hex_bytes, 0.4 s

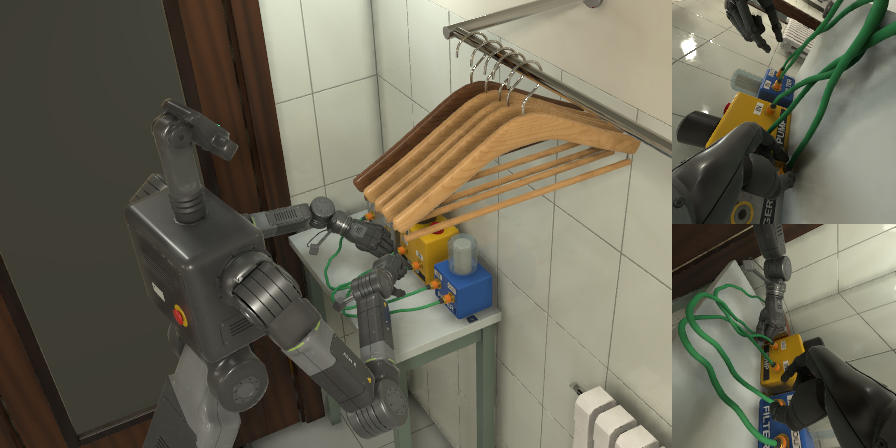R 26 1254 1559, 48 80 36, -15 -33 93, 19, tips 15 23 124, 15 71 125, 6 44 74, -10 40 66, -21 39 60. L 0 1344 1792, 55 82 16, -66 32 68, 6, tips 14 -33 125, 15 -63 126, 6 -44 74, -10 -40 66, -21 -39 59. Base. Camera 2163, -6 56 83, 99 10 0

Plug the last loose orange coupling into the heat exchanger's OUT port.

800800800800800800CC48008008008008008008008008008008008008008008008037FF8136F8802897FFF8057E77F68118397F3800800800800800800800800800800800800
